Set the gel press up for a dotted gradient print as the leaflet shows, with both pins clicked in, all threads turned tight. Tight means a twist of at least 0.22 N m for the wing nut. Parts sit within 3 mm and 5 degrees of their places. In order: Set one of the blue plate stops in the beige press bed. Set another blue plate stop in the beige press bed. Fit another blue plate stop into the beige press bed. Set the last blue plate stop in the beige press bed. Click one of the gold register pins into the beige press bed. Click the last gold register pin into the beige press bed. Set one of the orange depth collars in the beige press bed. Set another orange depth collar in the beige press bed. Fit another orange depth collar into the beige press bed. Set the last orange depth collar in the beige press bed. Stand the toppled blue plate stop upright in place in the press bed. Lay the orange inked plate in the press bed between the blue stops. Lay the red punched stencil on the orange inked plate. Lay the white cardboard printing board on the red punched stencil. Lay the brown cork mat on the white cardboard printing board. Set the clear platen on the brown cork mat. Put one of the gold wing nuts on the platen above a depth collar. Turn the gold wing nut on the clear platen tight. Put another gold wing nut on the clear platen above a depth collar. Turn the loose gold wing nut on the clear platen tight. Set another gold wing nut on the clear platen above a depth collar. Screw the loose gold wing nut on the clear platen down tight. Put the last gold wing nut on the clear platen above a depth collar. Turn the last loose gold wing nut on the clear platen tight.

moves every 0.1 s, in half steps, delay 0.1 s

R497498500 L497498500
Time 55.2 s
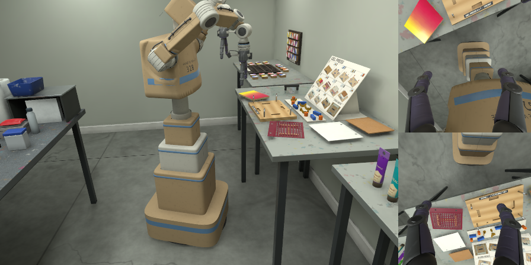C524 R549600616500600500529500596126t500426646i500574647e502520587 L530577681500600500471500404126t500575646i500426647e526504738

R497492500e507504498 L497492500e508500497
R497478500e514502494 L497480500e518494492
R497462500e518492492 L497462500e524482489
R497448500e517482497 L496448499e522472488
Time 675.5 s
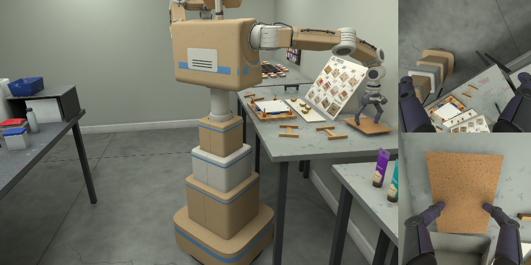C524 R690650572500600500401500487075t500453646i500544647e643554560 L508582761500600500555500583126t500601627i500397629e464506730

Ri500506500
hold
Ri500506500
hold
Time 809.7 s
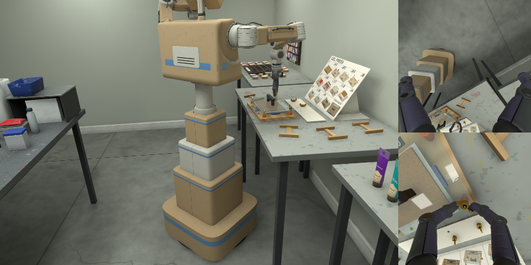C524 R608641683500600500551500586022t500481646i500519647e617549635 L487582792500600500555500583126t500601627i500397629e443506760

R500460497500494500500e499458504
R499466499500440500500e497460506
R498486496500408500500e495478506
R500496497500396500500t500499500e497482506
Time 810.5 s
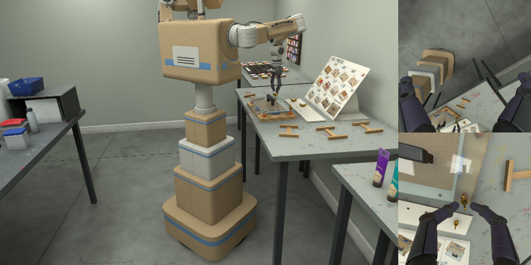C524 R608635683500600500467500594021t500481646i500518647e616540636 L487582792500600500555500584126t500601627i500397629e443506761

R500498497500392500500
R500498497500392500500
R500498497501394499500
R498498496501396499500e490480510
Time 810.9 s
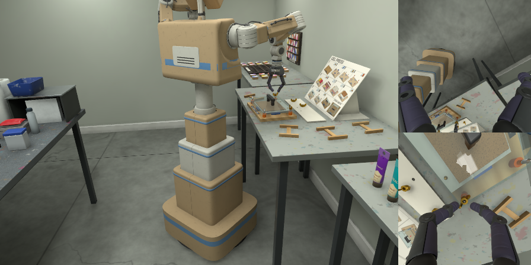C524 R608635683500600500411500546021t500481646i500518647e615537637 L487582792500600500555500584126t500601627i500397629e443506761

R498496496500394500500
R500496497499394499500e495496509
R500498497500394500500
R500500497500394500500
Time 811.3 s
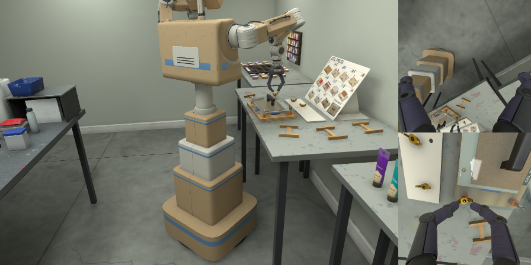C524 R608635683500600500404500472021t500481646i500518647e614534638 L487582792500600500555500584126t500601627i500397629e443506760

R500498497500396500500e497496503
R500496497501394499500
R500500497501396499500e500510503
R500518497500418500500
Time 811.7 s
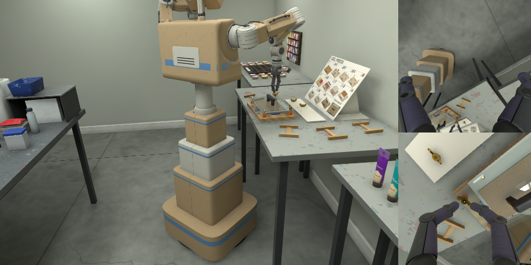C524 R608635683500600501448501415021t500481646i500518647e614533638 L487582792500600500555500584126t500601627i500397629e443506760

R498538496500452500500e500536511
R500530497500516500500e502534507
R500512497501574499500
R500500497500606500500
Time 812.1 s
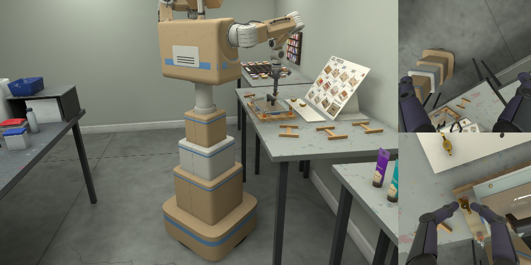C524 R608641683500600500461500408021t500481646i500518647e614538639 L487582792500600500555500584126t500601627i500397629e443506761

R498496496501610501500
R499496499501610501500
R499498499500610500500
R499498499500612500500e501514501
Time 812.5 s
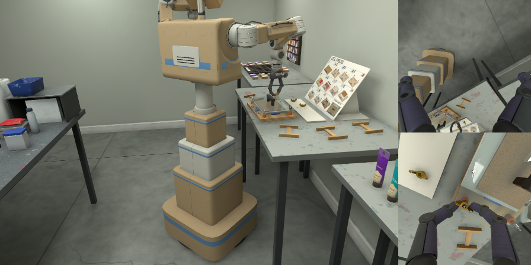C524 R608641683500600501407500462022t500480646i500519647e616543637 L487582792500600500555500584126t500601627i500397629e443506761

R500498497500612500500
R500496497500612500500
R500496497500610500500e500514500
R500498497500612500500
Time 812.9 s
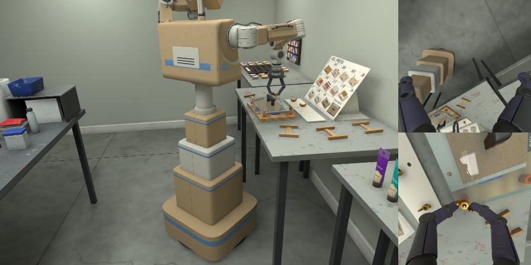C524 R608641683500600500408500538022t500480646i500519647e616546636 L487582792500600500555500583126t500601627i500397629e443506760

R498498496500614500500e499510499
R497498497501614501500e499500501
R500498497501612501500t500501500
R500498497500610500500e497500503
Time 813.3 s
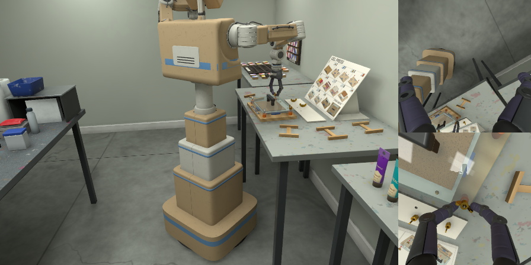C524 R608641683500600500463500593022t500480646i500519647e617548636 L487582792500600500555500584126t500601627i500397629e443506761

R498498496500612500500t500502499e497496503
R497496497500612500500
R499494499501600501500t500501499
R499478499500550500500e497484503
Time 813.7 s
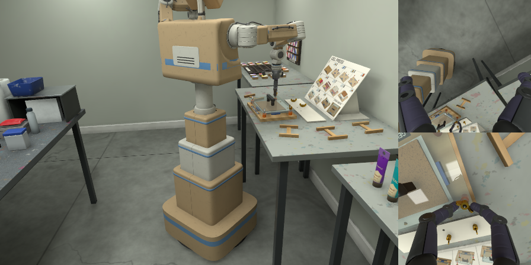C524 R608641683500600500540500591021t500481646i500519647e617548636 L487582792500600500555500584126t500601627i500397629e443506761

R499460499500490500500e500458506
R499464499501436499500e496458504
R498484496500404500500
R500496497500388500500t500499501
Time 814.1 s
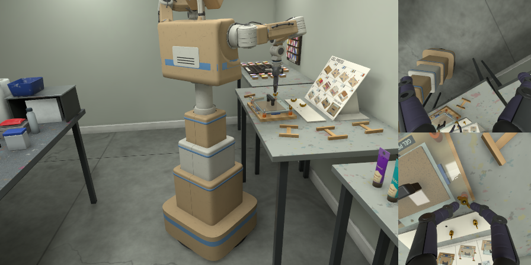C524 R608635683500600501527499596020t500482645i500519647e617543635 L487582792500600500555500584126t500601627i500397629e443506761

R503498497500386500500
R500498497500386500500
R498498496499384499500
R498498496499384499500
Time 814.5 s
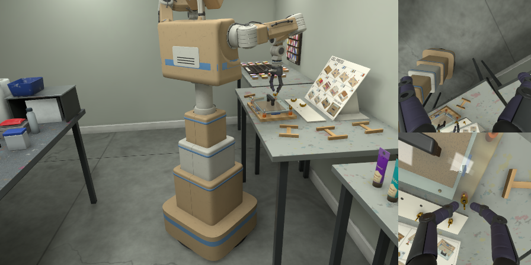C524 R608635683500600501449500586021t500481646i500518647e616540636 L487582792500600500555500584126t500601627i500397629e443506760

R500498497500384500500
R500498497500386500500
R500498497500386500500e492478509
R500496497500388500500
